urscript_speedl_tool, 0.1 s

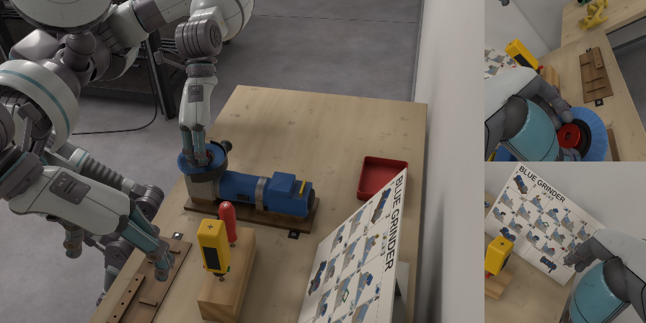R -226 505 402, 0 100 0, 97 0 -25, 119, tips 21 -14 152, 34 129 154, 9 130 155. L -161 658 822, 0 100 0, 2 0 100, 40, tips 22 -28 154, 34 -88 154, 9 -88 154. Base. Camera 817, -6 65 76, 100 9 0

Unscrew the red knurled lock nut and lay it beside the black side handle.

speedl(in_tool([0.000, 0.000, 0.000, 0.00, 0.00, 0.00]), a=5) # right
rq_move(0) # right
set_thumb([0.000, 0.000, 0.000]) # right
set_index([0.000, 0.000, 0.000]) # right
set_middle([0.000, 0.000, 0.000]) # right
speedl(in_tool([0.000, 0.000, 0.000, -0.01, 0.00, 1.22]), a=5) # left
rq_move(170) # left
set_thumb([0.000, 0.000, 0.000]) # left
set_index([0.000, 0.000, 0.000]) # left
set_middle([0.000, 0.000, 0.000]) # left
set_base([0.000, 0.000, 0.00])
